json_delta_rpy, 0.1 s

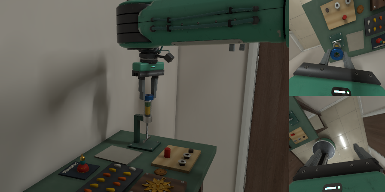R 499 -423 364, 0 0 -100, 0 -100 0, 110. L 676 -44 196, 0 0 -100, 26 97 0, 41. Base. Camera 85 755 413, 59 -78 -22, -79 -61 2

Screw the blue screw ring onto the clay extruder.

{"left": {"position": {"x": 0.0, "y": 0.1, "z": 0.4}, "rotation": {"roll": 0.0, "pitch": 0.0, "yaw": -9.8}, "grip": 0.33}}
